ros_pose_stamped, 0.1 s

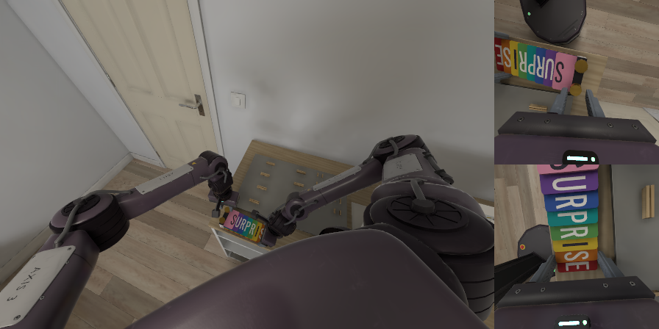R 276 -188 15, 18 16 -97, 68 -74 0, 79. L 428 -84 82, 0 0 -100, 65 76 0, 35. Base. Head -26 52. Camera 124 -36 754, 56 -27 -79, -44 -90 0
right_pose: {position: {x: 0.2759, y: -0.1879, z: 0.0146}, orientation: {x: -0.924, y: -0.361, z: -0.115, w: 0.043}}
right_gripper: {position: 0.0794}
left_pose: {position: {x: 0.4278, y: -0.0843, z: 0.0820}, orientation: {x: 0.345, y: 0.939, z: 0.001, w: 0.000}}
left_gripper: {position: 0.0345}
base: {forward: 0.0000, left: 0.0000, turn_left: 0.000}
head: {pan: -0.450, tilt: 0.899}

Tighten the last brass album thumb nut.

right_pose: {position: {x: 0.2759, y: -0.1877, z: 0.0146}, orientation: {x: -0.924, y: -0.363, z: -0.115, w: 0.043}}
right_gripper: {position: 0.0767}
left_pose: {position: {x: 0.4271, y: -0.0845, z: 0.0821}, orientation: {x: 0.345, y: 0.939, z: 0.001, w: 0.000}}
